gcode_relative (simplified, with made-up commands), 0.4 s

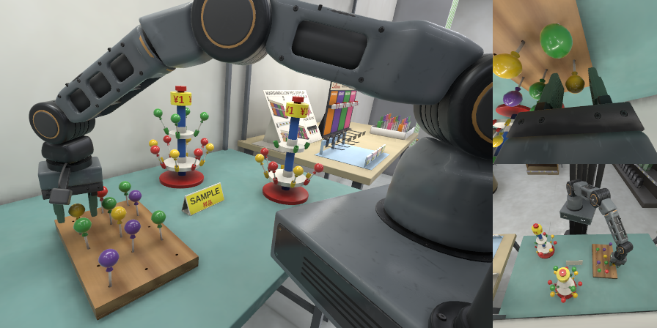R 485 456 78, 11 3 -99, -9 100 2, 44. Base. Camera -72 400 365, 81 -49 -34, -49 -87 7

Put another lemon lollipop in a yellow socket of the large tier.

G91 G1 X-0.2 Y0.0 Z-1.6 A0.0 B0.0 C0.0 S21.7
